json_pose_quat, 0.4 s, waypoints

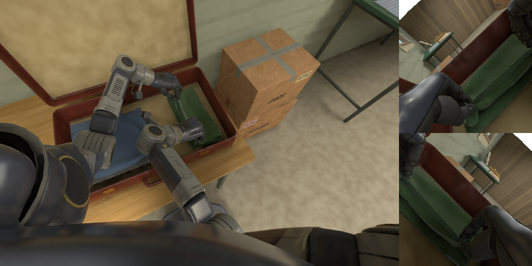R 409 102 850, 16 -14 -98, 75 -62 21, 3, tips 8 37 124, 18 53 126, 4 58 126, -13 51 123, -27 50 110. L 565 216 854, 9 -20 -98, -37 90 -22, 0, tips 21 -41 124, 21 -57 127, 5 -50 124, -13 -47 122, -27 -49 109. Base. Head 11 63. Camera 95 15 1497, 44 9 -89, 20 -98 0
{"right": {"position": [0.409, 0.102, 0.850], "rotation": [0.097, 0.900, 0.422, 0.045], "gripper": 0.003, "thumb": [0.008, 0.037, 0.124], "index": [0.018, 0.053, 0.126], "middle": [0.004, 0.058, 0.126], "ring": [-0.013, 0.051, 0.123], "little": [-0.027, 0.050, 0.110]}, "left": {"position": [0.565, 0.216, 0.854], "rotation": [0.024, -0.195, 0.974, -0.109], "gripper": 0.000, "thumb": [0.021, -0.041, 0.124], "index": [0.021, -0.057, 0.127], "middle": [0.005, -0.050, 0.124], "ring": [-0.013, -0.047, 0.122], "little": [-0.027, -0.049, 0.109]}, "base": [0.000, 0.000, 0.000], "head": [0.201, 1.099]}

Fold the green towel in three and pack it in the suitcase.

{"right": {"position": [0.408, 0.103, 0.847], "rotation": [0.102, 0.900, 0.423, 0.044], "gripper": 0.000, "thumb": [0.019, 0.068, 0.110], "index": [0.020, 0.035, 0.118], "middle": [0.004, 0.049, 0.121], "ring": [-0.012, 0.045, 0.119]}, "left": {"position": [0.564, 0.217, 0.851], "rotation": [0.025, -0.194, 0.974, -0.110], "thumb": [0.018, -0.067, 0.110], "index": [0.019, -0.032, 0.117], "middle": [0.005, -0.045, 0.121], "ring": [-0.013, -0.048, 0.122], "little": [-0.027, -0.050, 0.109]}, "head": [0.199, 1.098]}
